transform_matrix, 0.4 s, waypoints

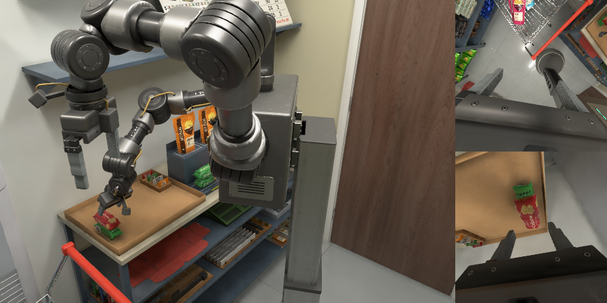R 599 -45 996, 50 -28 -82, 49 87 0, 66. L 295 448 1474, 0 0 -100, 0 -100 0, 110. Base. Camera -71 1017 1822, 19 -87 -45, -98 -21 0
right matrix: -0.718 0.488 0.497 0.599 0.398 0.873 -0.282 -0.045 -0.571 -0.004 -0.821 0.996; gripper: 0.066
left matrix: 1.000 0.001 0.000 0.295 0.001 -1.000 -0.001 0.448 0.000 0.001 -1.000 1.474; gripper: 0.110
base: 0.000 0.000 0.000

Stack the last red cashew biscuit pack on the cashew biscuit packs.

right matrix: -0.717 0.489 0.496 0.634 0.400 0.872 -0.282 -0.066 -0.571 -0.004 -0.821 0.950
left matrix: 1.000 0.001 -0.001 0.296 0.001 -1.000 0.000 0.448 -0.001 0.000 -1.000 1.474
